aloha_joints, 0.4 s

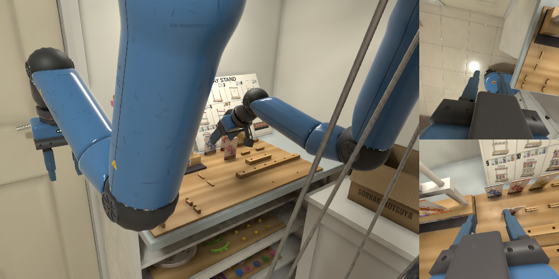R joints 0 3 98 0 -59 0, 607 -217 118, 68 0 -73, -1 -100 0, 64. L joints 10 13 108 0 -114 -10, 507 289 179, 12 2 -99, 0 -100 -2, 42. Torso joints 802. Base. Camera -127 353 483, 76 -53 -37, -57 -82 2
[0.172, 0.219, 1.889, 0.002, -1.989, -0.175, 0.45, 0.001, 0.052, 1.718, -0.003, -1.022, 0.006, 0.69, 0.802, 0.000, 0.000, 0.000]

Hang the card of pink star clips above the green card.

[0.172, 0.219, 1.888, 0.001, -1.989, -0.176, 0.45, 0.150, 0.070, 1.647, 0.124, -0.969, -0.174, 0.69, 0.802, 0.000, 0.000, 0.000]
